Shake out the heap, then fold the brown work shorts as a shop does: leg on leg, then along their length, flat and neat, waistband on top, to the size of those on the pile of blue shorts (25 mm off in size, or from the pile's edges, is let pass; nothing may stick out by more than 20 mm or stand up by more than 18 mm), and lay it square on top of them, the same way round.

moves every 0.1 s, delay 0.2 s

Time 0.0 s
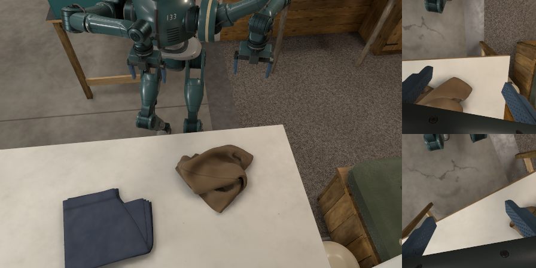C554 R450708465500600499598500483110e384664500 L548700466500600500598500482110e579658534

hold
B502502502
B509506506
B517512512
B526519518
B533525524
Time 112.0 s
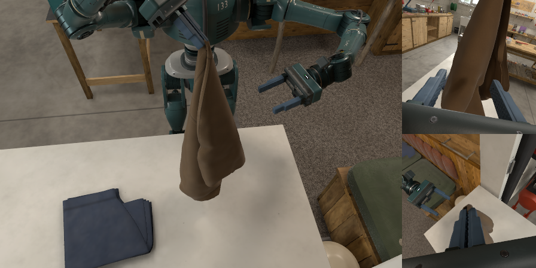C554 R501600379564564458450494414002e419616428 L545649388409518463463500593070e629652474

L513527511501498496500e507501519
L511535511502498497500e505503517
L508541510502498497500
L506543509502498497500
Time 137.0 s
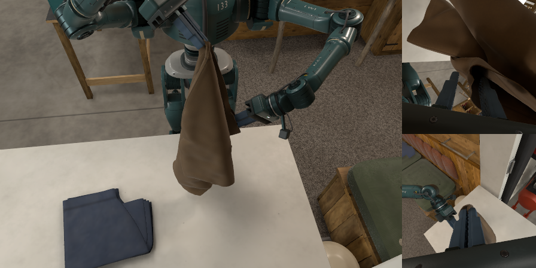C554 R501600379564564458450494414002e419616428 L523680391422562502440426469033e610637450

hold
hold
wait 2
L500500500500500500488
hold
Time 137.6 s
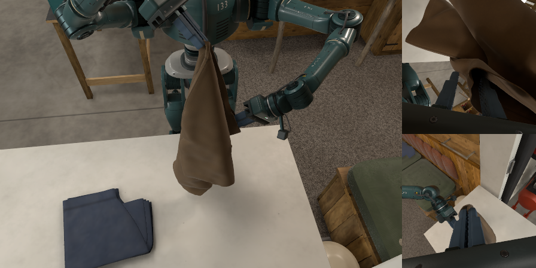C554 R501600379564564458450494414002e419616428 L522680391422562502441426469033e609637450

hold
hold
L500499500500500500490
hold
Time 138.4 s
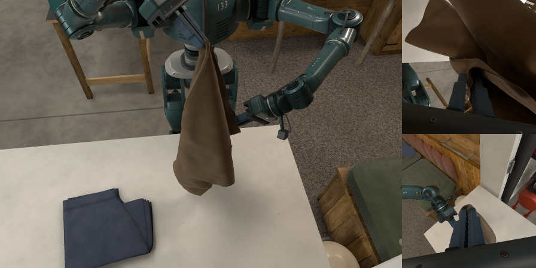C554 R501600379564564458450494414002e419616428 L522680390422562502441426469011e609637449

L500499500500500500500
L500499500
hold
hold
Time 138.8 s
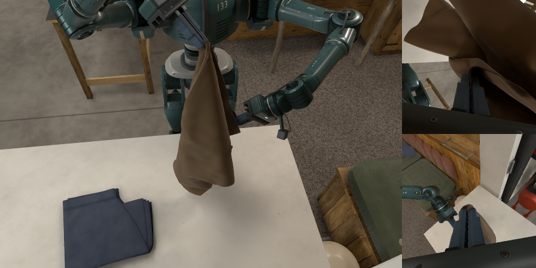C554 R501600379564564458450494414002e419616428 L522680390422562502441426469003e609637449

hold
hold
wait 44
R498502500502506499500 L509496500497499496500
R496504499504511497500 L518492500495499492500e505482510
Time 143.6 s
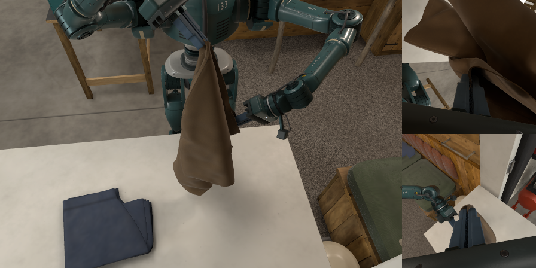C554 R501600379564564458450494414002e419616428 L522680390422562502441426469003e609637449

R495504500505513496500 L521489501494499491500
R495505500505513497500 L520489500494499490500
R494506499505514497500 L520489500494499490500
R494506499505514497500 L520488500494500491500
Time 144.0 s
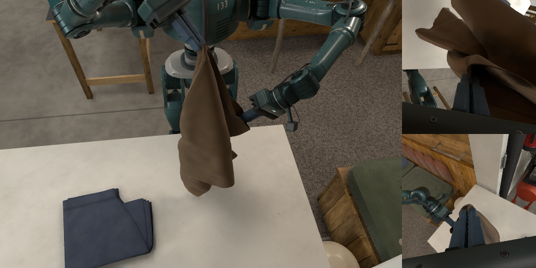C554 R499602378559564451435502424002e416616430 L530676390430572495432432474002e612630454

R495505500505513497500 L519487500494500491500
R495506500505513497500 L518487500494499490500
R495506500504513497500 L518487499494499490500
R495507500504513497500 L517486499494499491500
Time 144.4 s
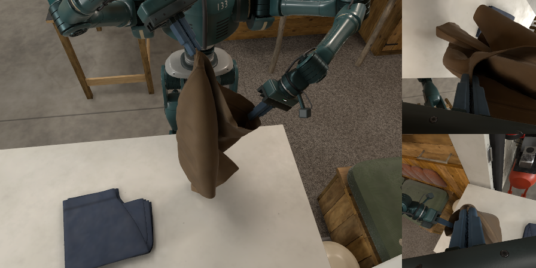C554 R497604378552566446423510438002e415616431 L538671390440579488424439479002e613625458

R495507500505514497500 L517485500494499491500
R495507500505513497500 L516485500494499491500
R495507500505513497500 L515484500494499490500
R495508501505513497500 L515484500494499490500
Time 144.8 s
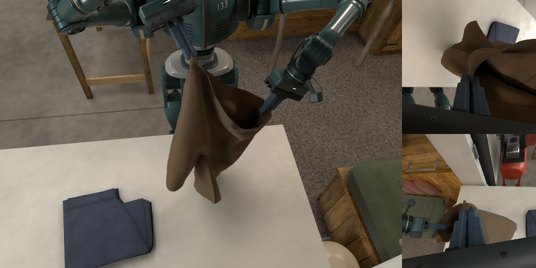C554 R495608378543568440411519458002e414615432 L546664390453586478415450484002e614618464

R495508501505513497500 L514484500494500491500
R495508500505514497500 L514483500494500491500e497487510
R496509501505513497500 L514482500494499491500
R495510502505513497500 L513481500494499490500
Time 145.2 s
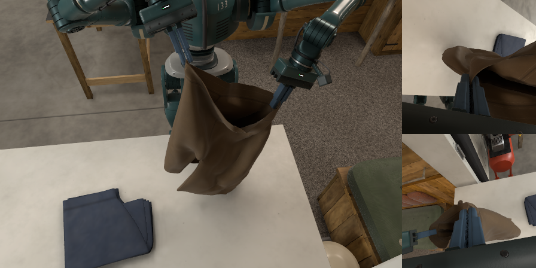C554 R492612378534570437406526479002e414614432 L553657390466589469409461487002e614613468

R495509501505513497500 L513480500494499490500
R495509500505514497500 L512480500494499491500
R495510501505514497500 L512479499494499491500
R495511502505513497500 L512479499494499491500
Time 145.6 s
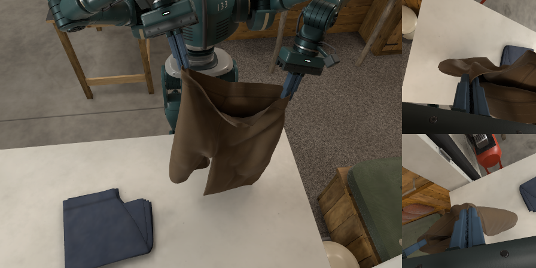C554 R490615378526573437405531497002e415613432 L558649390478590461405472489002e613609472

R495511502505513497500e502496501 L511478500494499491500
R496511502505513497500 L510477500494499491500
R496512502505513497500 L510476500494499490500
R496512501505513497500 L510476500494499490500
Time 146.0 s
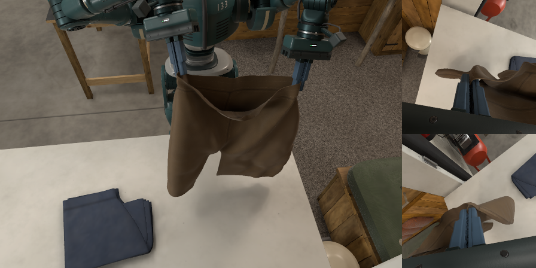C554 R488620379516577439408535519002e416613432 L563640390491588453402484489002e611605475

R495513501505514497500 L509475499494499491500e498496503
R496511502504513498500 L508477499494500492500
R498506501502507499500 L505487500496500495500
L501495501
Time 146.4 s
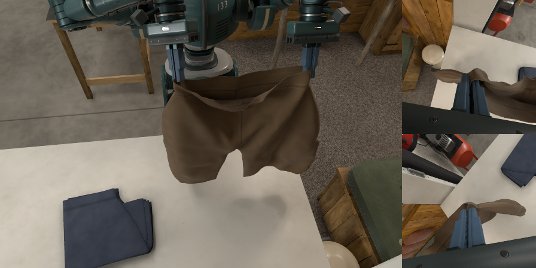C554 R487626380508581442416537540002e417613432 L567629389504583445401497489002e609601477

R499500500 L500499500
hold
hold
hold
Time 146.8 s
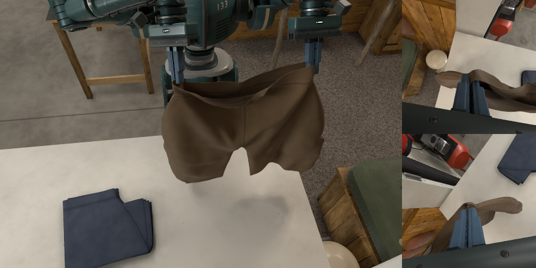C554 R486627380506582442418537543002e417613431 L568627389506582443401500489003e609600478

R500500501500501500500
hold
R500499500
hold
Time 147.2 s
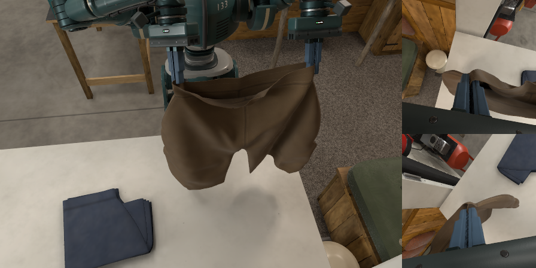C554 R486627380506582443418537544002e417613431 L568627389506582443401500489002e609600478

hold
hold
hold
hold
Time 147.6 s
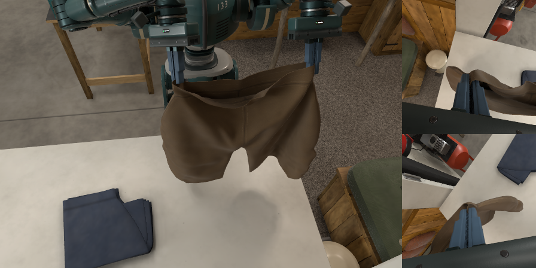C554 R486627380506582443418537544002e417613431 L568627389506582443401500489003e609600478

hold
hold
hold
hold
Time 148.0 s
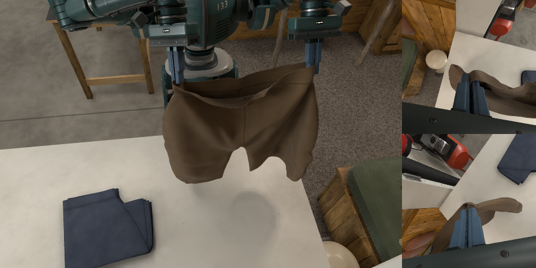C554 R486627380506582442418537544002e417613431 L568627389506582443401500489003e609600478

hold
hold
hold
hold
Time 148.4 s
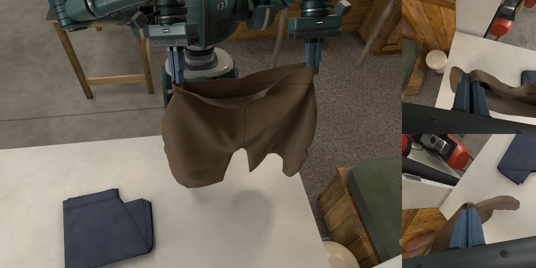C554 R486627380506582442418537544002e417613431 L568627389506582443401500489002e609600478

hold
hold
hold
hold
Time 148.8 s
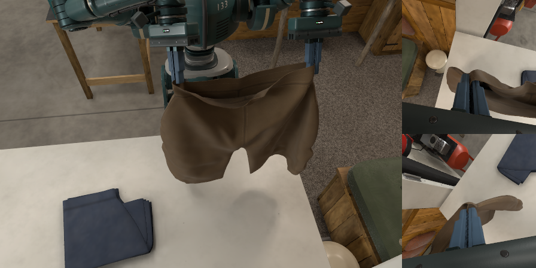C554 R486627380506582442418537544002e417613431 L568627389506582443401500489002e609600478

hold
hold
hold
hold
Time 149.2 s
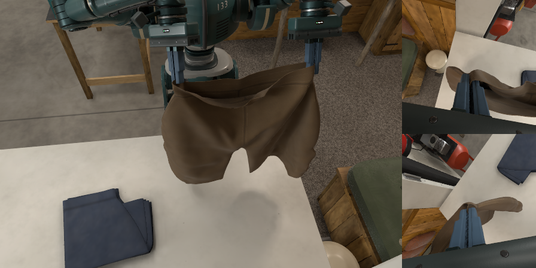C554 R486627380506582442418537544002e417613431 L568627389506582443401500489002e609600478

hold
hold
hold
hold
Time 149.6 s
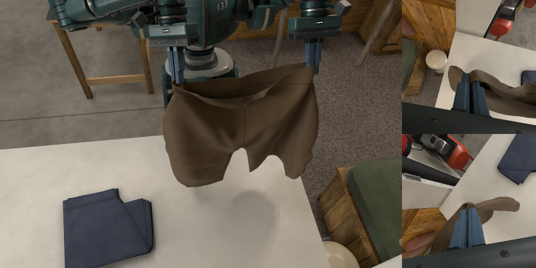C554 R486627380506582442418537544002e417613431 L568627389506582443401500489003e609600478

hold
hold
hold
hold
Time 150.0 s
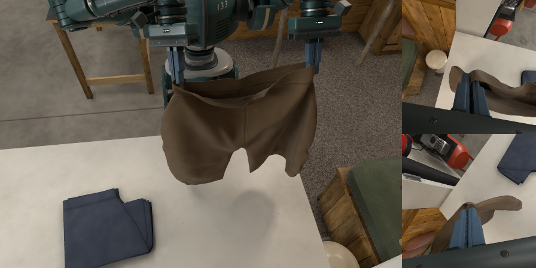C554 R486627380506582442418537544002e417613431 L568627389506582443401500489003e609600478

hold
hold
hold
hold
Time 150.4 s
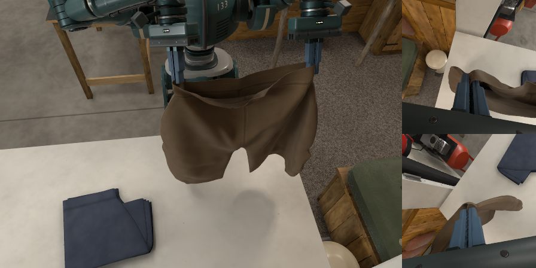C554 R486627380506582442418537544002e417613431 L568627389506582443401500489002e609600478

hold
hold
hold
hold
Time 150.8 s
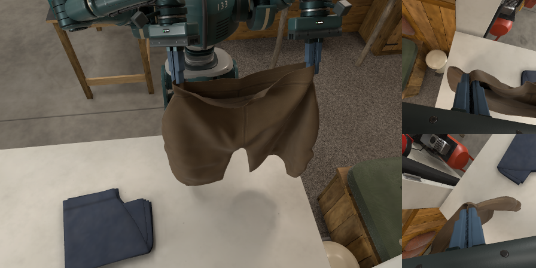C554 R486627380506582442418537544002e417613431 L568627389506582443401500489003e609600478

hold
hold
hold
hold
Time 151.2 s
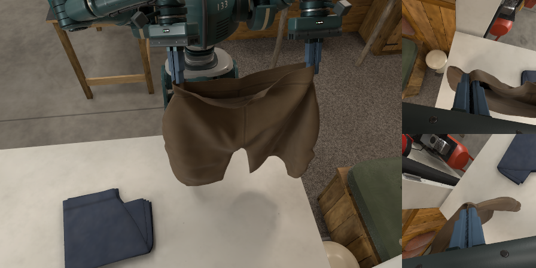C554 R486627380506582442418537544002e417613431 L568627389506582443401500489002e609600478

hold
hold
hold
hold
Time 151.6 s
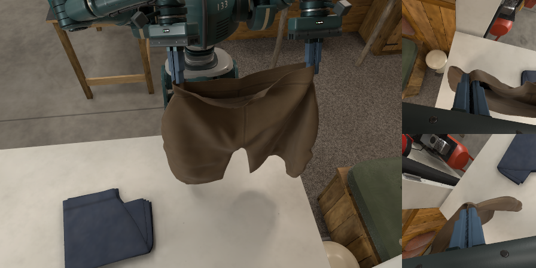C554 R486627380506582442418537544002e417613431 L568627389506582443401500489003e609600478

hold
hold
hold
hold
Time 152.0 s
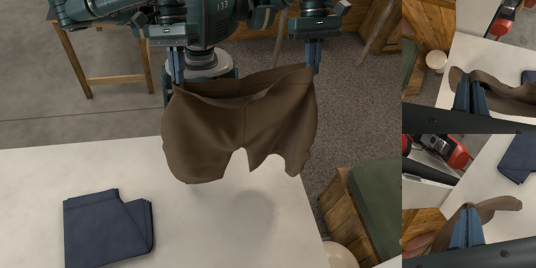C554 R486627380506582442418537544002e417613431 L568627389506582443401500489003e609600478

hold
hold
hold
hold
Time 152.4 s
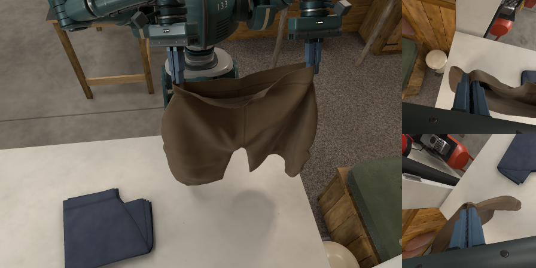C554 R486627380506582442418537544002e417613431 L568627389506582443401500489003e609600478

hold
hold
hold
R497500500501500500500 L502499500
